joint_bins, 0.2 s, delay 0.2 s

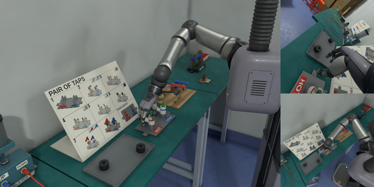R joints 111 39 53 121 -108 -28 31, 423 13 93, 0 0 -100, 50 86 0, 30, tips 13 10 104, 13 69 105, 5 37 62, -8 33 56. Torso joints 766. Base. Camera 228 861 639, 23 -87 -43, -97 -25 -3

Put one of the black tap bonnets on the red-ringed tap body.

118 110 132 112 122 128 136 96 128 128 128 128 128 128 128 128 128 128 128 128 128 128 128 128
